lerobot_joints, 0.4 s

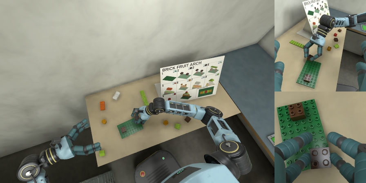R joints 35 38 -48 111 -118 66 -106, 473 -36 844, 25 58 -78, 92 -38 1, 20, tips 19 -18 131, 19 18 131, -19 21 132, -19 -21 132. L joints 33 53 -6 102 -52 85 -130, 449 194 1114, 3 -96 -27, -98 -9 20, 112, tips 19 66 131, 19 -66 131, -19 -66 131, -19 66 131. Torso joints 647. Base. Camera 256 61 1708, 39 -22 -89, -54 -84 -3
{"right_j1.pos": 35.2, "right_j2.pos": 38.0, "right_j3.pos": -48.0, "right_j4.pos": 111.4, "right_j5.pos": -118.1, "right_j6.pos": 66.4, "right_j7.pos": -105.9, "right_grip.pos": 18, "right_thumb_x.pos": 18.6, "right_thumb_y.pos": -18.2, "right_thumb_z.pos": 130.8, "right_index_x.pos": 18.6, "right_index_y.pos": 17.9, "right_index_z.pos": 130.8, "right_middle_x.pos": -18.6, "right_middle_y.pos": 21.2, "right_middle_z.pos": 131.8, "right_ring_x.pos": -18.6, "right_ring_y.pos": -21.3, "right_ring_z.pos": 131.7, "left_j1.pos": 33.4, "left_j2.pos": 52.7, "left_j3.pos": -5.6, "left_j4.pos": 102.1, "left_j5.pos": -52.1, "left_j6.pos": 85.2, "left_j7.pos": -129.6, "left_grip.pos": 100, "left_thumb_x.pos": 18.6, "left_thumb_y.pos": 66.1, "left_thumb_z.pos": 131.0, "left_index_x.pos": 18.6, "left_index_y.pos": -66.2, "left_index_z.pos": 131.0, "left_middle_x.pos": -18.6, "left_middle_y.pos": -66.2, "left_middle_z.pos": 131.0, "left_ring_x.pos": -18.6, "left_ring_y.pos": 66.2, "left_ring_z.pos": 131.0, "t1.pos": 647.0, "forward.pos": 0.0, "left.pos": 0.0, "turn_left.pos": 0.0}

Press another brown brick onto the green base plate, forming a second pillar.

{"right_j1.pos": 34.0, "right_j2.pos": 36.5, "right_j3.pos": -50.2, "right_j4.pos": 111.3, "right_j5.pos": -116.4, "right_j6.pos": 66.2, "right_j7.pos": -111.9, "right_grip.pos": 18, "right_thumb_x.pos": 18.6, "right_thumb_y.pos": -18.2, "right_thumb_z.pos": 130.8, "right_index_x.pos": 18.6, "right_index_y.pos": 18.1, "right_index_z.pos": 130.7, "right_middle_x.pos": -18.6, "right_middle_y.pos": 1.7, "right_middle_z.pos": 124.3, "right_ring_x.pos": -18.6, "right_ring_y.pos": -1.7, "right_ring_z.pos": 124.6, "left_j1.pos": 33.3, "left_j2.pos": 52.7, "left_j3.pos": -5.6, "left_j4.pos": 102.1, "left_j5.pos": -52.1, "left_j6.pos": 85.2, "left_j7.pos": -129.7, "left_grip.pos": 100, "left_thumb_x.pos": 18.6, "left_thumb_y.pos": 66.1, "left_thumb_z.pos": 131.0, "left_index_x.pos": 18.6, "left_index_y.pos": -66.2, "left_index_z.pos": 131.0, "left_middle_x.pos": -18.6, "left_middle_y.pos": -66.2, "left_middle_z.pos": 131.0, "left_ring_x.pos": -18.6, "left_ring_y.pos": 66.2, "left_ring_z.pos": 131.0, "t1.pos": 647.5, "forward.pos": 0.0, "left.pos": 0.0, "turn_left.pos": 0.0}
